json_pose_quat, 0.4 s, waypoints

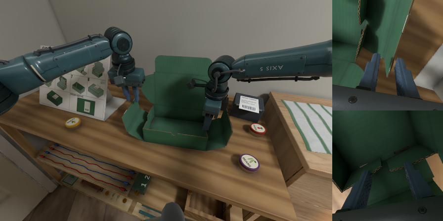R 501 -138 77, 8 -1 -100, 94 -32 8, 52. L 556 150 139, 15 -1 -99, 15 99 1, 24. Base. Head 2 38. Camera 114 3 423, 79 3 -61, 4 -100 0
{"right": {"position": [0.501, -0.138, 0.077], "rotation": [0.026, 0.812, 0.582, 0.030], "gripper": 0.052}, "left": {"position": [0.556, 0.150, 0.139], "rotation": [0.074, 0.074, 0.994, 0.001], "gripper": 0.024}, "base": [0.000, 0.000, 0.000], "head": [0.038, 0.661]}

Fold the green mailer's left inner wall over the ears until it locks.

{"right": {"position": [0.499, -0.139, 0.065], "rotation": [0.029, 0.812, 0.583, 0.026], "gripper": 0.053}, "left": {"position": [0.566, 0.197, 0.143], "rotation": [0.085, 0.082, 0.988, -0.102]}, "head": [0.040, 0.660]}
